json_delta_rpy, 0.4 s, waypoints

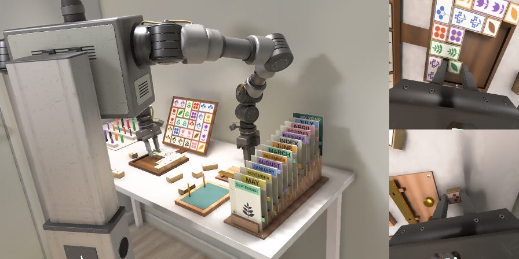R 422 -433 828, 0 0 -100, 91 -41 0, 30. L 498 12 835, -9 -17 -98, -87 50 -1, 34. Base. Camera -890 -581 1452, 91 25 -33, 23 -97 -11

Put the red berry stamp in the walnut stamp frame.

{"right": {"position": {"x": 0.9, "y": 22.3, "z": 29.6}, "rotation": {"roll": 0.1, "pitch": 0.0, "yaw": -0.6}, "grip": 0.20}, "left": {"position": {"x": 3.4, "y": -1.5, "z": 7.6}, "rotation": {"roll": -5.6, "pitch": -9.4, "yaw": 2.3}}}
